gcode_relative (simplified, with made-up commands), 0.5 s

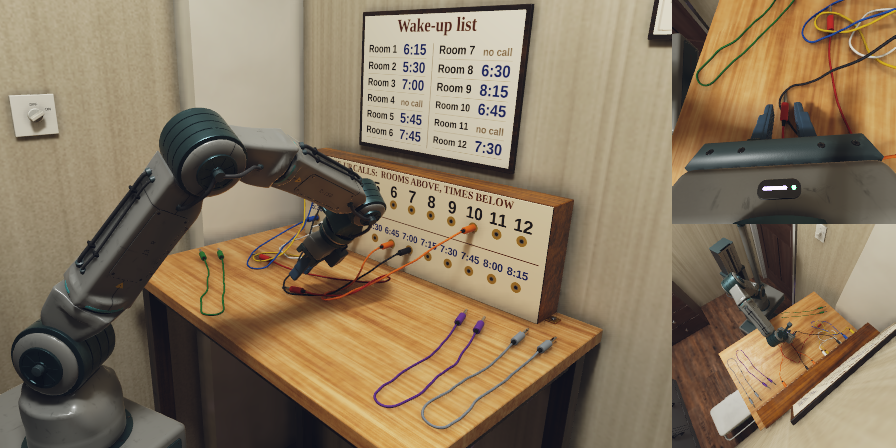R 496 -146 57, 4 64 -77, 100 -6 1, 29. Camera -378 -719 497, 83 47 -31, 49 -87 2

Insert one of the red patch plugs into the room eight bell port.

G91 G1 X-0.2 Y2.2 Z-11.8 A0.0 B-0.1 C-3.3 S23.7
